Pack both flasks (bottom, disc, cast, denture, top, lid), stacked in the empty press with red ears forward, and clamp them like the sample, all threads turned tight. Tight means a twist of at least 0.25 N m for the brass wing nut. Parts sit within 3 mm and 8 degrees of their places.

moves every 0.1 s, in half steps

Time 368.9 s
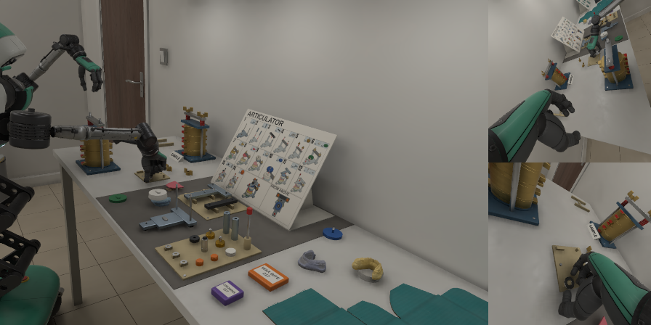C518 R423630571498600499503501600017t517525606i517569608m506544574r490540566l478539560e366567492 L335564671501600499405501532036t515479624i524428625m507427625r490460566l479461559e250570694

Ri500495500
Rt501502500i501495500
Ri501495500
Rt501501500i501495500
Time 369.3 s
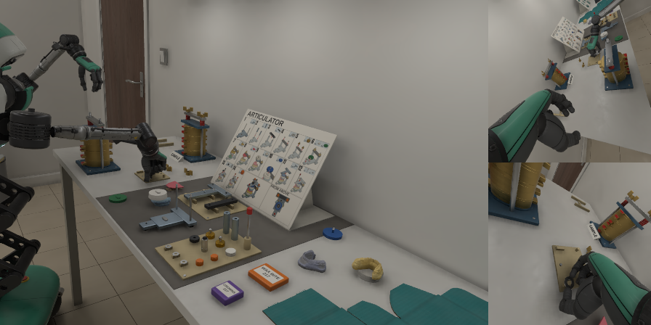C518 R423630571498600499503501600011t518528606i518564608m506544574r490540566l478539560e366567492 L335564671501600499405501532036t515479624i524428625m507427625r490460566l479461559e250570694

Rt500499500i500499500
Rt500501499i500499499m500500499r500500499l501500499
Rt500503498i500498498m500500497r500500497l501500497
hold
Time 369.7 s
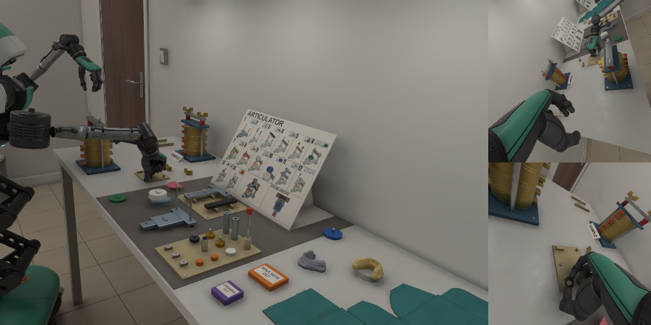C518 R423630571498600499503501600010t518529606i518563607m506544572r490540564l479539558e366567492 L335564671501600499405501532036t515479624i524428625m507427625r490460566l479461559e250570694

Rt500503499i500496499m500500497r500500497
Rm500500497r500500497l500500498
Rm500500497l500500498
Rm500500497r500500497l500500498
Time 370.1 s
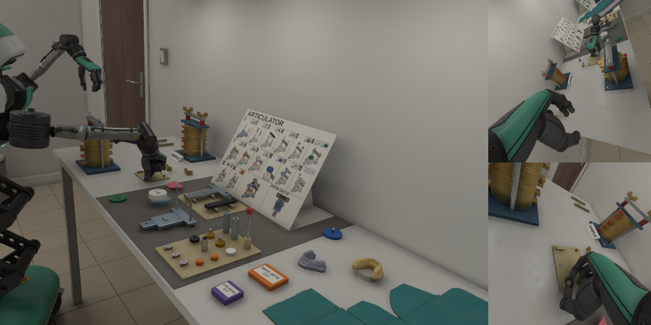C518 R423630571498600499503501600008t518530606i518562607m506544569r490540561l479539555e366567492 L335564671501600499405501532036t515479624i524428625m507427625r490460566l479461559e250570694

Rm500500497r500500497l500501498
R498500501
R494496501m500500497r500501498l500501498
R487486504500502500500
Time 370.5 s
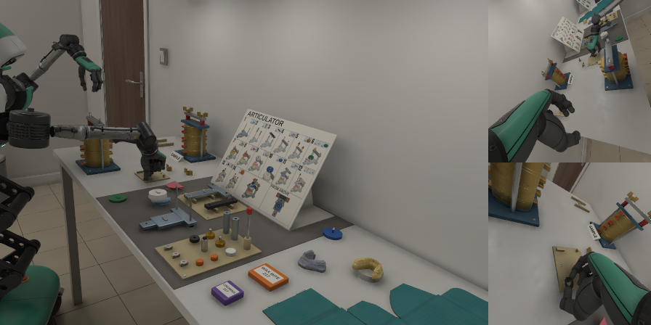C518 R422629571498600499503501600008t518530606i518562608m506544565r490541558l478541553e365567492 L335564671501600499405501532036t515479624i524428625m507427625r490460566l479461559e250570694

R481476507502504499500
R469458513500508500500m500501500r499502499e492468479
R452438519500512500500e486452471
R438422524500514500500
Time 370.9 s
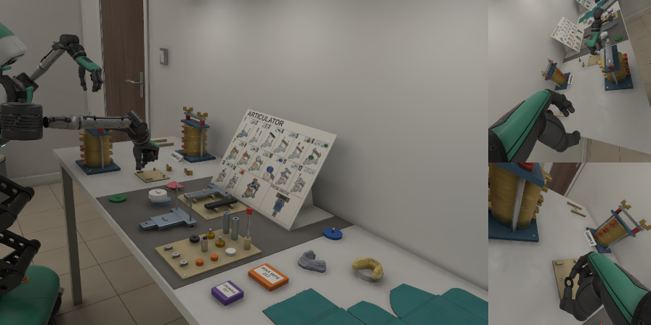C518 R416621574498600500508501600009t518530606i518562608m506545565r490542557l478541552e364561487 L336564671501600499405501532036t515479624i524428625m507427625r490460566l479461559e250570694

R434418524500514500500
R434418525500514500500
R435418527500516500500e481446485
R434418525499516503500
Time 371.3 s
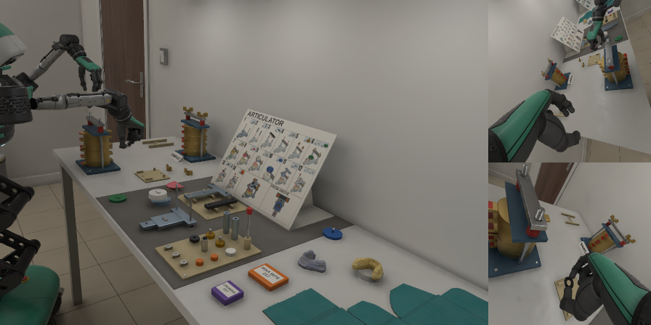C518 R402604579499600500519500598009t518530606i518562608m506545565r490543557l478541552e360550482 L335564671501600499405501532036t515479624i524428625m507427625r490460566l479461559e250570694

R434418525499514503500
R434420525501514502500
R436420525500516500500e482448504
R434424525500516500500e480446505
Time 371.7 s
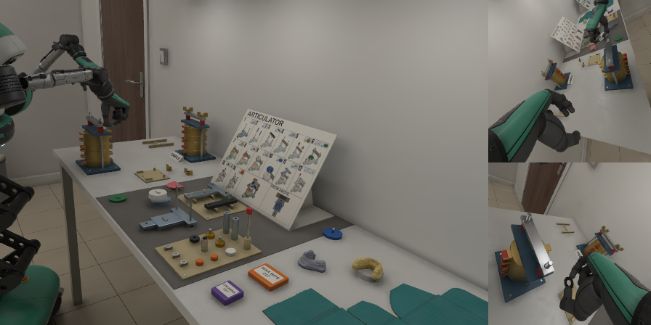C518 R387585585499600500532500595009t518530606i518562608m506545565r490543557l478541552e356540481 L335564671501600499405501532036t515479624i524428625m507427625r490460566l479461559e250570694

R431430527498516501500e482448513
R438448524499514503500
R457486517501510502500
R478510509
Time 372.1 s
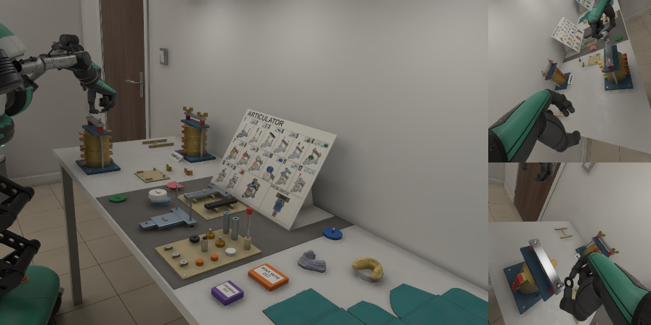C518 R376577590499600500540500592009t518530606i518562608m506545565r490543557l478541552e353532483 L335564671501600499405501532036t515479624i524428625m507427625r490460566l479461559e250570694

R493516504
R500514500
R500510500
hold
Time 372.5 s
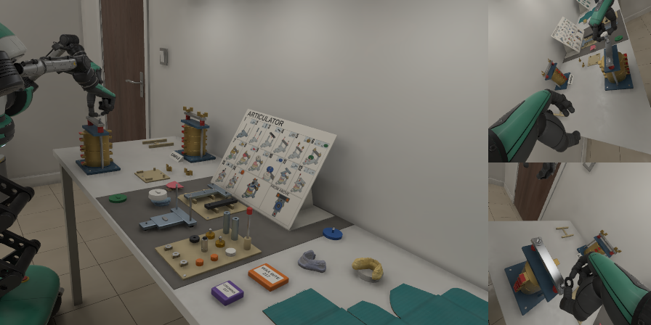C518 R375580590499600500540500592009t518530606i518562608m506545565r490543557l478541552e353532483 L335564671501600499405501532036t515479624i524428625m507427625r490460566l479461559e250570694

R500502500
R500502500
hold
hold
hold
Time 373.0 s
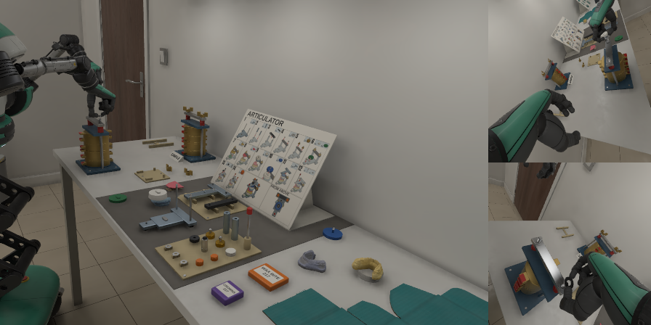C518 R375580590499600500540500592009t518530606i518562608m506545565r490543557l478541552e353532483 L335564671501600499405501532036t515479624i524428625m507427625r490460566l479461559e250570694

R499502498497500499500
R501506497
R502510499499502498500
R500512500
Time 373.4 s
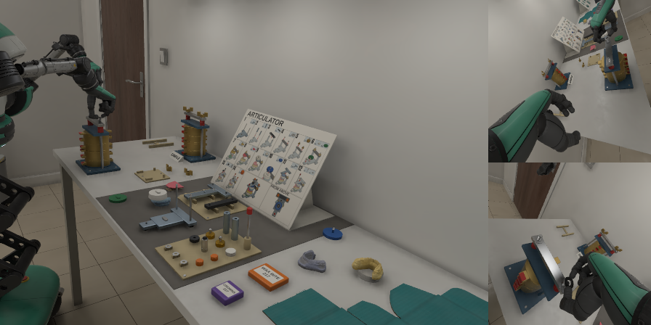C518 R376582590499600499541501591009t518530606i518562608m506545565r490543557l478541552e353532484 L335564671501600499405501532036t515479624i524428625m507427625r490460566l479461559e250570694

R498510501
R500506500
hold
hold
R500500500
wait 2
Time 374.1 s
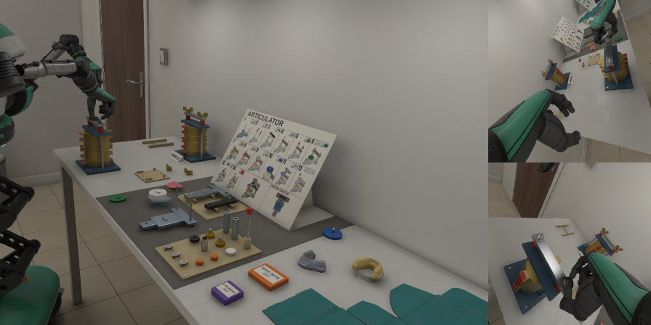C518 R376583590500600499541501591009t518530606i518562608m506545565r490543557l478541552e354533484 L335564671501600499405501532036t515479624i524428625m507427625r490460566l479461559e250570694

R499506498
R499512498
R500514500
R500512500t499501500i501496498
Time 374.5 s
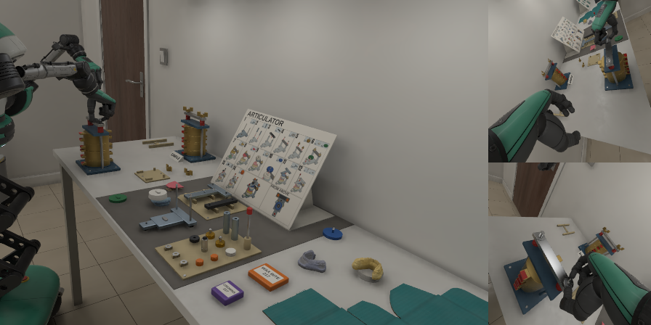C518 R376585590499600499541501591009t518530606i518562608m506545565r490543557l478541552e354534484 L335564671501600499405501532036t515479624i524428625m507427625r490460566l479461559e250570694

R498508501
R500504500
R500502500
hold
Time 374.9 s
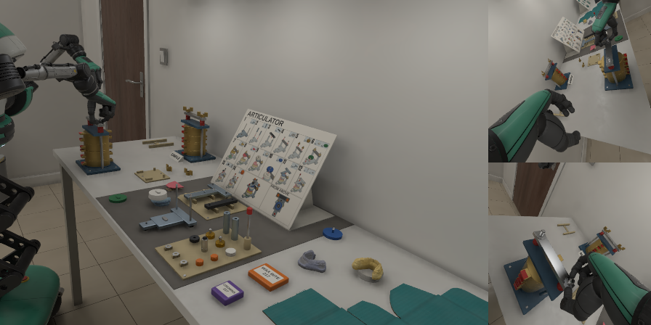C518 R376586590500600499541501591009t517530607i518562607m506545565r490543557l478541552e354534484 L335564671501600499405501532036t515479624i524428625m507427625r490460566l479461559e250570694

hold
Ri500498499
Rt500501500i500499500
Rt500499500i500501500
Rt500498500i500502500
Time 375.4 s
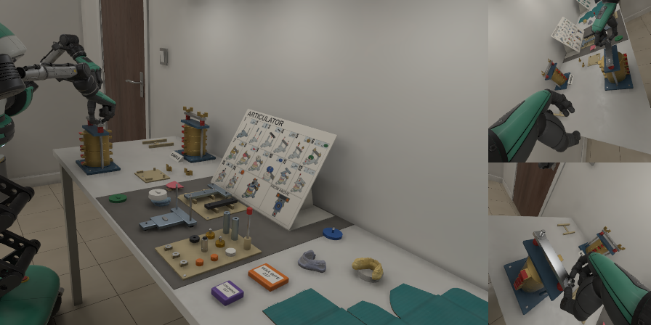C518 R376586590500600499541501591009t517530607i518563607m506545565r490543557l478541552e354534484 L335564671501600499405501532036t515479624i524428625m507427625r490460566l479461559e250570694

Rt500496501i500503500
Rt500496501i500504500
R499502498t499492501i499508501m500499504r500500502l500499502
Ri498508501m500499505r500500504l500499504
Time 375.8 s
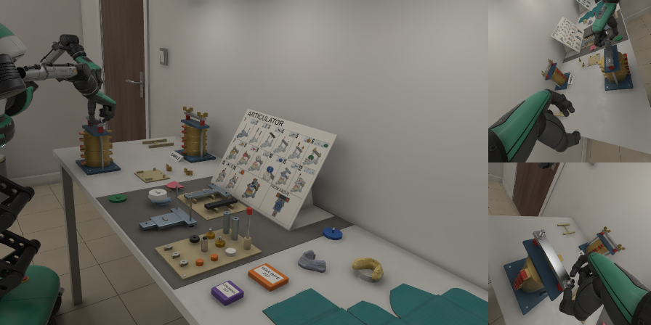C518 R376586590500600499541501591013t517527606i518566607m506545565r490543557l478541552e354534484 L335564671501600499405501532036t515479624i524428625m507427625r490460566l479461559e250570694

Rt500493500m500500506r500498506l500499503
Ri499501500m500500505r500500504
R500498500t501500500i500499500m500500504r500500502l501500502
R498490501t500503500i500498500r500500502e496492502
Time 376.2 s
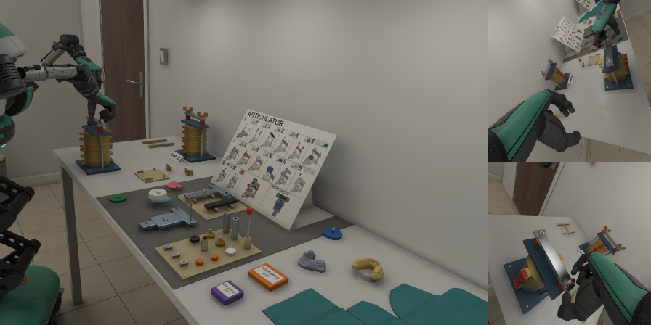C518 R376587590499600499541501591023t517520606i517572608m506544573r490542563l478539556e354534484 L335564671501600499405501532036t515479624i524428625m507427625r490460566l479461559e250570694

R499482503e494486501
R501474502m500500501l500500502
R500470500t500501500r500499501
R500466500
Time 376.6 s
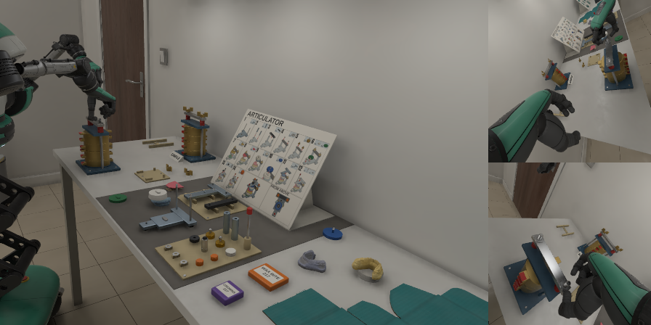C518 R376582590500600499541501591019t517523607i517570608m506544574r490541565l478539559e353532484 L335564671501600499405501532036t515479624i524428625m507427625r490460566l479461559e250570694

R500470500r500499501l501500501
R499476498
R499486498
R500492500
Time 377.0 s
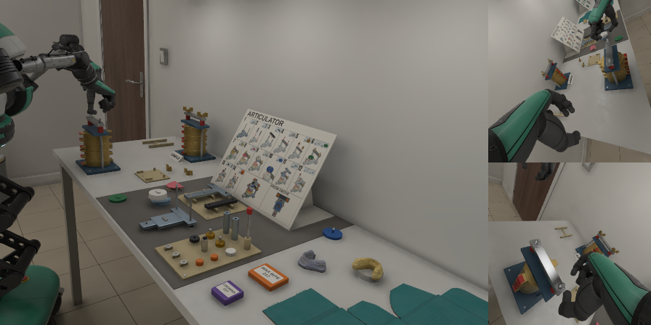C518 R376577590500600499541501591019t517523607i517570608m506544574r490540566l479539559e353531484 L335564671501600499405501532036t515479624i524428625m507427625r490460566l479461559e250570694

R500494500
hold
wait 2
Rt500500501i500501502m500500501
Rt501495508i500508510m499500511
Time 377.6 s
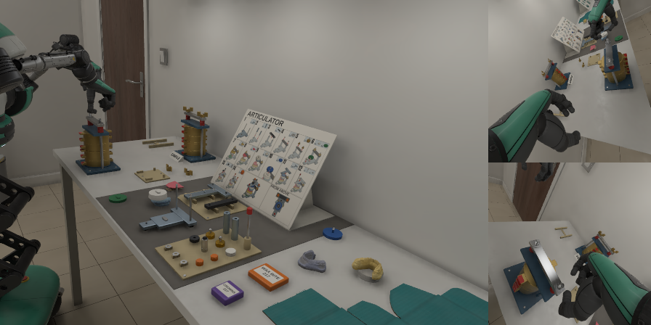C518 R376576590500600499541501591019t517523607i517570608m506544574r490540566l479539559e353531484 L335564671501600499405501532036t515479624i524428625m507427625r490460566l479461559e250570694

Rt502482516i502521516m498513533
Rt499473516i502530513m499543547
Rt500472508i505525505m501557537
Rt498482501i506513500m502543517
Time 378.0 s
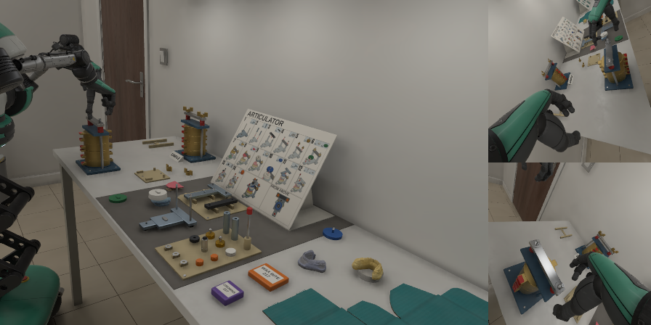C518 R376576590499600499541501591067t517501624i518598625m504568618r490540566l479539559e353531484 L335564671501600499405501532036t515479624i524428625m507427625r490460566l479461559e250570694

Rt498491498m501523501
Rm500511500
R500498500m500507500
hold
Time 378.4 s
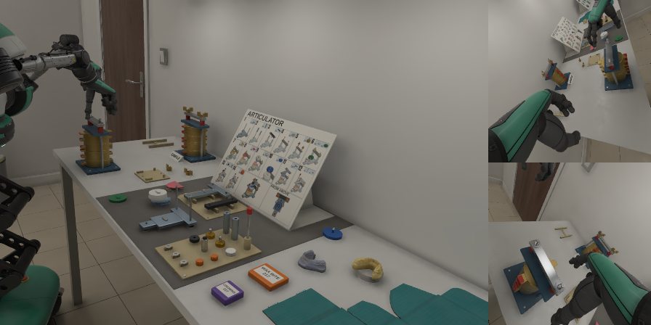C518 R376576590499600499541501591096t515488623i524606624m506606626r490540566l479539559e353531484 L335564671501600499405501532036t515479624i524428625m507427625r490460566l479461559e250570694

Rt500508502i500498501m500498500
R512500497500506500500t500513502i500492501m500492500
R530502494500512500500t500517501i500489501m500489500
R558510492500522500500t500512500i500488500m500489500e503496510
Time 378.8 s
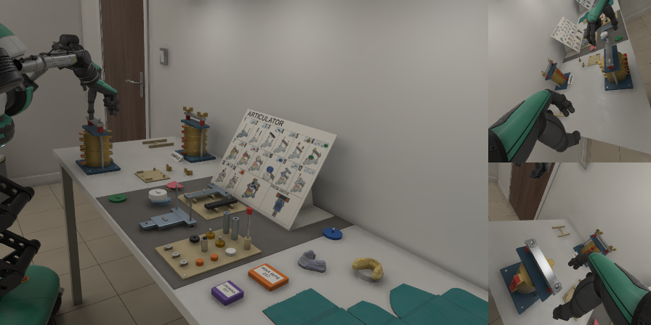C518 R379576589500600499545501589083t515500625i523597626m506599625r490540566l479539559e353531484 L335564671501600499405501532036t515479624i524428625m507427625r490460566l479461559e250570694

R583522493500530500500t500510500i500489500m500488500e508498516
R592536502500534500500t500511500i500489500m500488500e517502530
R590550511500532500500t500515500i500489500m500488500e523508538
R585560519500528500500t500512500i500489500m500488500e526510549
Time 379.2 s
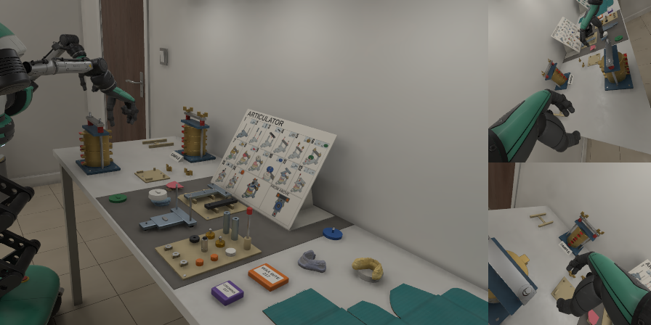C518 R397583590499600499564501577054t515515625i523583626m506584626r490540566l479539559e356531490 L335564671501600499405501532036t515479624i524428625m507427625r490460566l479461559e250570694

R580568523500526500500t500504500i500488500m500488500
R576570527499520498500t500502500i500495500m500495500
R572572529499516498500t500502500i500495500m500495500
R572572529502514499500t500504499i500498499m500498499
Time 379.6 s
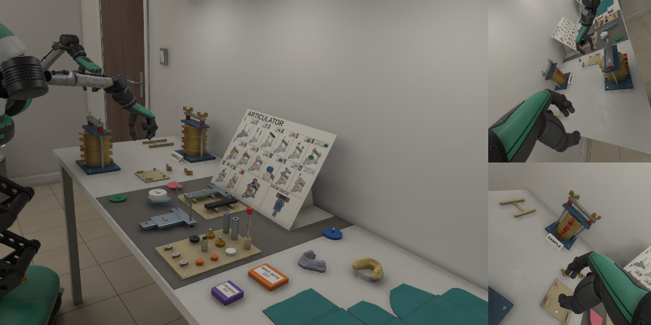C518 R411596594498600499574502567039t515520625i523574626m506574626r490540566l479539559e362536502 L335564671501600499405501532036t515479624i524428625m507427625r490460566l479461559e251570694

R572574529502514499500t500501500i500498500m500498500e525536561
R571572527502514499500t500502500i500498500m500498500
R567568527501514497500t500505499i500496500m500497499r500500498l500500498
R553556521499510498500t500499500i501500500m500499500r500500501l500499500
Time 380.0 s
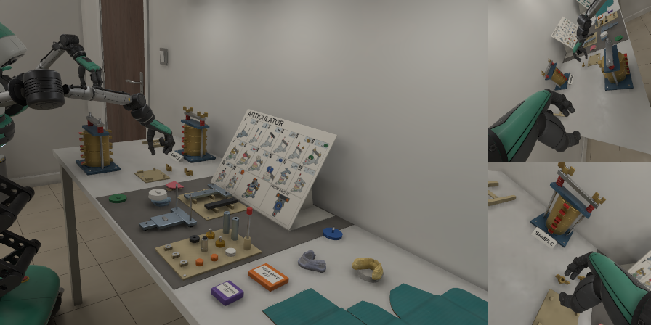C518 R428613601498600499581502558031t515524624i523570625m506571625r490540565l479539559e367546515 L335564671501600499405501532036t515479624i524428625m507427625r490460566l479461559e250570694

R537536516499506498500t500498500i500501500m500501500r500500501l500500501
R522520509502504499500
R512512505502504499500
R506508504
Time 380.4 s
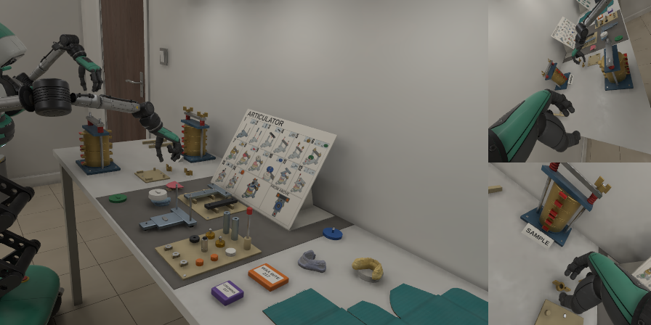C518 R433619603498600499583502555034t515522624i524571625m506572625r490540566l478539560e368551520 L335564671501600499405501532036t515479624i524428625m507427625r490460566l479461559e250570694

R504506503
R503504501
R503500501
hold
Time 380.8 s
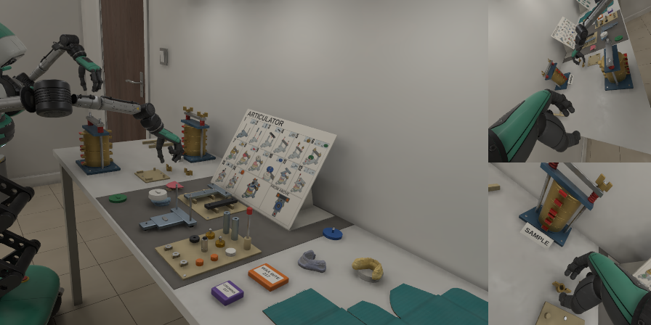C518 R434620603498600499583502555034t515522624i523571625m506572625r490540566l479539560e368552521 L335564671501600499405501532036t515479624i524428625m507427625r490460566l479461559e250570694

hold
hold
R501506497499498498500
R505514496499496498500
R505522496
